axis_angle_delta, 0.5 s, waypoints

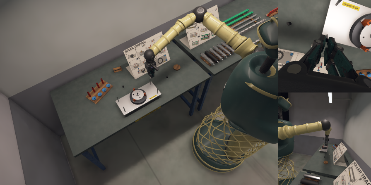R 773 36 1035, 0 0 -100, 54 84 0, 8. Base. Camera 266 916 2289, 34 -44 -83, -88 -47 -11

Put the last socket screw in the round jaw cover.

position: 2.2 12.0 -2.2; rotation: 0.00 -0.01 1.00 28.7; gripper: 0.0
base: 0.0 0.0 0.0
